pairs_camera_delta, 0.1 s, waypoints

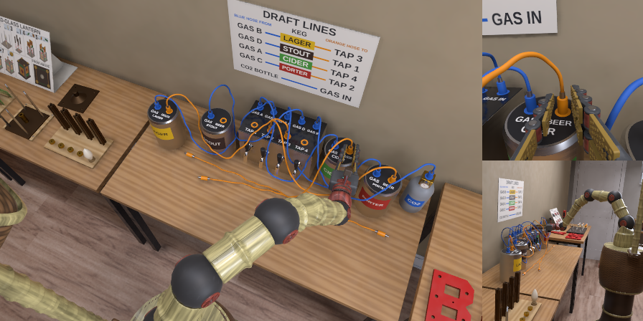R 399 -35 1451, 31 -74 59, 95 22 -22, 28. Base. Camera 2242, -6 -53 -85

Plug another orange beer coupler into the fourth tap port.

position x=-11 y=+29 z=-29 rotation rx=+0.0 ry=-0.3 rz=+0.2 grip=+4 | base forward=+0 left=+0 turn_left=+0.0
